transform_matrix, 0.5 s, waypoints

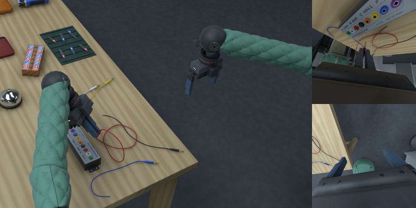R 835 -203 161, 0 0 -100, 0 -100 0, 110. L 890 204 100, -52 -38 -77, 59 -81 0, 7. Camera 83 742 1214, 51 -50 -70, -60 -79 12
right matrix: 1.000 0.000 -0.002 0.835 0.000 -1.000 -0.001 -0.203 -0.002 0.001 -1.000 0.161; gripper: 0.110
left matrix: 0.624 0.587 -0.516 0.890 0.450 -0.810 -0.377 0.204 -0.640 0.003 -0.769 0.100; gripper: 0.007

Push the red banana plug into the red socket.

right matrix: 1.000 0.000 -0.001 0.836 0.000 -1.000 -0.002 -0.203 -0.001 0.002 -1.000 0.161
left matrix: 0.366 0.775 -0.515 0.892 0.444 -0.632 -0.635 0.242 -0.818 0.004 -0.575 0.090; gripper: 0.000
